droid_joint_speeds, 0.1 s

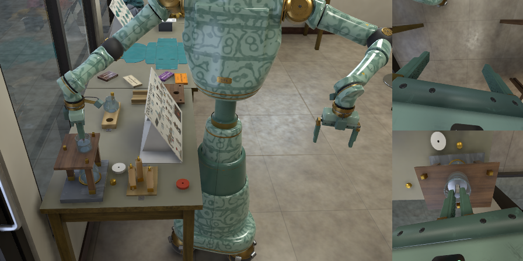R joints 30 45 -20 69 86 -113 99, 447 -483 248, -1 1 -100, 90 44 0, 11. L joints 25 77 -46 112 98 -90 58, 330 420 292, 0 0 -100, 0 100 0, 110. Torso joints 570. Base. Camera 1439 136 1051, -80 -15 -58, -20 98 3

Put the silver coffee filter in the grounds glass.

[-0.01, -0.09, -0.02, -0.19, -0.18, 0.22, -0.19, 1.00, 0.00, 0.00, 0.00, 0.00, 0.00, 0.00, 0.00, 0.00, 0.000, 0.000, 0.000, 0.00]
